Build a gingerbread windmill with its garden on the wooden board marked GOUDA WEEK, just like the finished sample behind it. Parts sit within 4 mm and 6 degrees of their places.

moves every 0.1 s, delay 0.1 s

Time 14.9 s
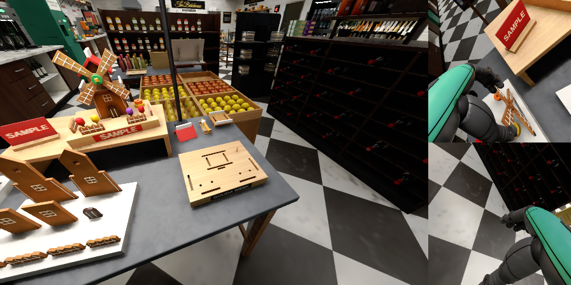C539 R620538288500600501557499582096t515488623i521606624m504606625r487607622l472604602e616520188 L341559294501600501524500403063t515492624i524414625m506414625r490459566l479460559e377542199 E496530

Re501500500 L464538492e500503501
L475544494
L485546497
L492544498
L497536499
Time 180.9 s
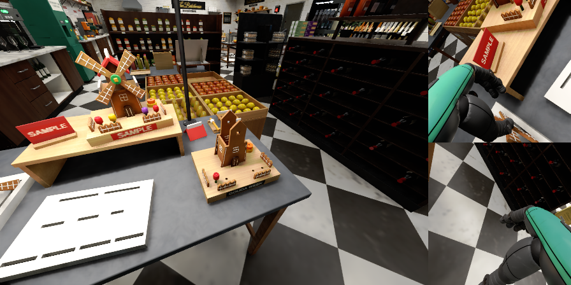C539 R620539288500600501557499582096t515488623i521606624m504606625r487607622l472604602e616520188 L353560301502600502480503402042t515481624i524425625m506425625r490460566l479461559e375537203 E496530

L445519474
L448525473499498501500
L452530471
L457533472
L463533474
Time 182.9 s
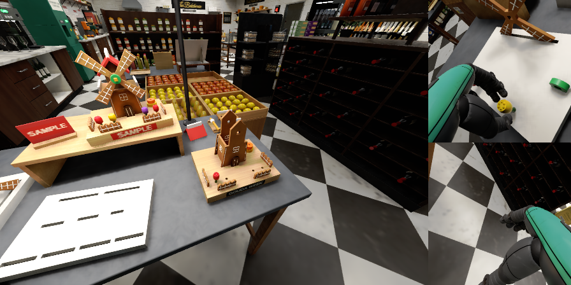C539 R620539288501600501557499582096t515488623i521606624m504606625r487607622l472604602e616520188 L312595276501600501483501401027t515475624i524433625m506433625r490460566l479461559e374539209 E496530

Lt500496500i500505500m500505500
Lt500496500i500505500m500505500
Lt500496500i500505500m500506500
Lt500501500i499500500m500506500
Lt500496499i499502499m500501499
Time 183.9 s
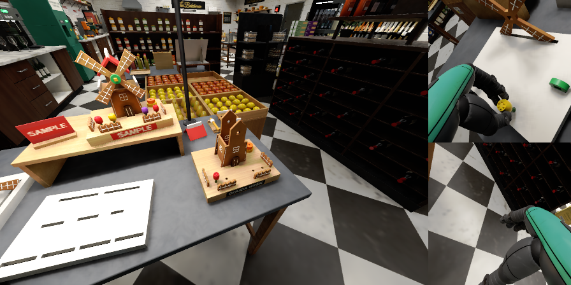C539 R620539288501600501557499582096t515488623i521606624m504606625r487607622l472604602e616520188 L312595276501600501483501401015t515470624i524440626m507441626r490460563l479461557e374539209 E496530

Lr500500497l500500498
Lr500500497l500500498
Lt501490497r500500497l500500498
Li499506498l500499498
Lr499499498l500499498
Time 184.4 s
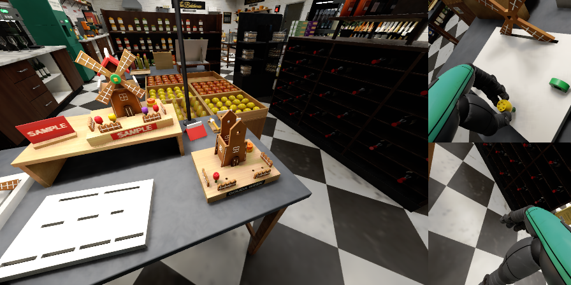C539 R620539288501600501557499582096t515488623i521606624m504606625r487607622l472604602e616520188 L312595276501600501483501401014t515470624i524440626m506442625r491460559l479461554e374539209 E496530

hold
Lt501489497r500499499l500499499
L500498500i499507498r500498499
L500490500l500499499
L500481499
L503476499t501488497
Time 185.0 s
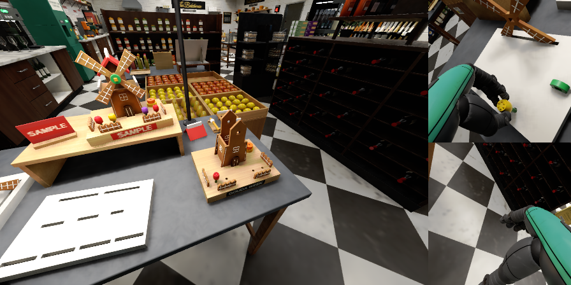C539 R620539288501600501557499582096t515488623i521606624m504606625r487607622l472604602e616520188 L312593276501600501483501401014t515470624i524440626m506442625r490458556l478459551e374538209 E496530

L509476500
L520474501500501500500e504503479
L533472501
L545469503501502499500
L553468505
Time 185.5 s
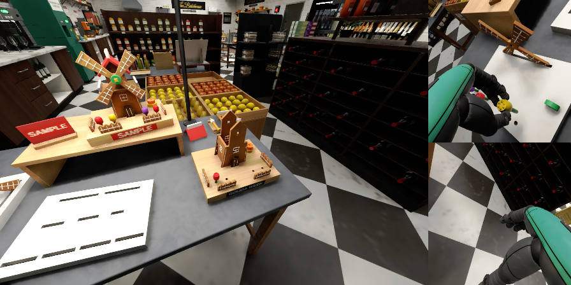C539 R620539288501600501557499582096t515488623i521606624m504606625r487607622l472604602e616520188 L323579276500600501482501402014t514470624i524440626m506442625r490458556l478458551e376539200 E496530

L558469509500503499500
L560472512500503499500
L560476516500503499500i498508497e505501489
L560479520500503498500
L560481524501504498500
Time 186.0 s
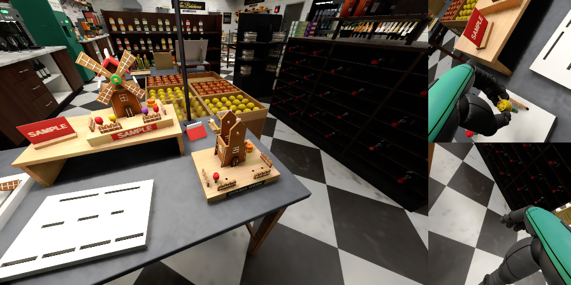C539 R620539288501600501557499582096t515488623i521606624m504606625r487607622l472604602e616520188 L353565282500600501478501402014t514470624i524441626m506442625r490458556l478458551e381539188 E496530

L559484527
L559487529500503499500
L559489530500504499500e491498521
L559492530500504499500e490499526
L559493530501504499500
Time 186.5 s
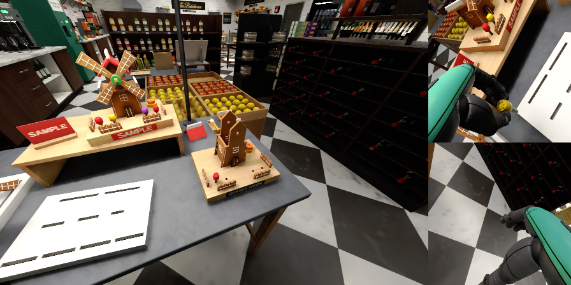C539 R620539288501600501557499582096t515488623i521606624m504606625r487607622l472604602e616520188 L384557296501600501472502404014t514470624i524441626m506442625r490458556l478458551e378537193 E496530

L560495529501504499500
L560496527501503499500
L561498525501503500500
L562499523501503500500
L563502521500504500500
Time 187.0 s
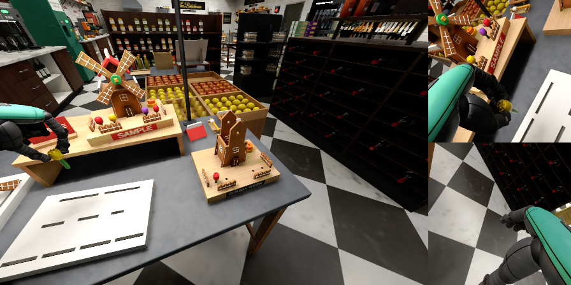C539 R620539288501600501557499582096t515488623i521606624m504606625r487607622l472604602e616520188 L415556311502600502466502406014t514470624i524441626m506442625r490458556l478458551e374535212 E496530

L564502518500503499500t503488497
L564504516501503499500
L564504514501503500500e511496553
L564505512501503500500e516493553
L565505511
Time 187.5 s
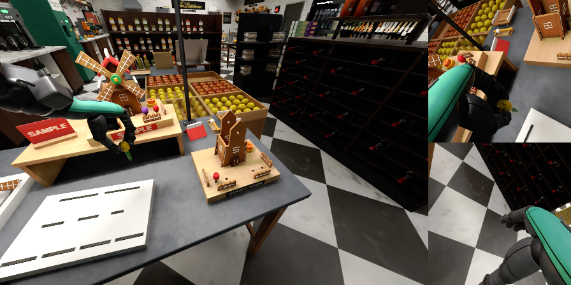C539 R620539288501600501557499582096t515488623i521606624m504606625r487607622l472604602e616520188 L449557320502600502461502408014t515470624i524440626m506442625r490458556l478458551e376533239 E496530

L565506510501502499500
L565507509
L565509508e537496550
L564511507501501500500e541495546
L563516507e543498541
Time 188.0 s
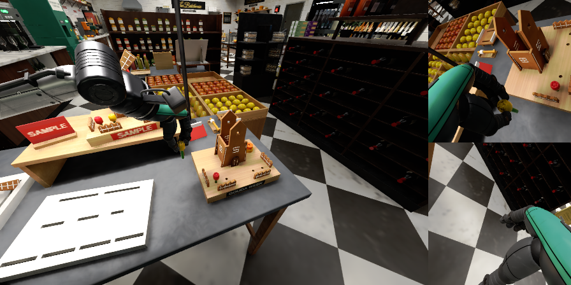C539 R620539288501600501557499582096t515488623i521606624m504606625r487607622l472604602e616520188 L483561325503600502459503409014t515470624i524440626m506442625r490458556l478458551e391531267 E496530

L560522506e545503536
L552530505e542510529
L542535504e534513521
L528537502
L516534501
